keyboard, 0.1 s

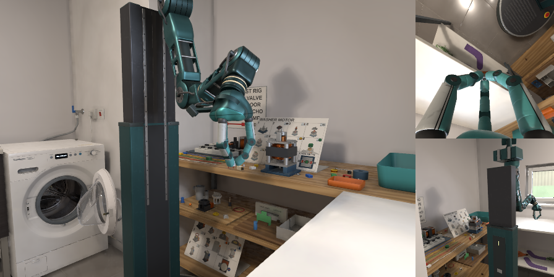R 60 111 603, 5 100 -1, 58 -3 82, 6, tips 0 -12 152, 9 5 152, -10 6 152. Base. Camera 296, 0 10 99, 100 0 0

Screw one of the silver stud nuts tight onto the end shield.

> x6 B 0 0 1.2
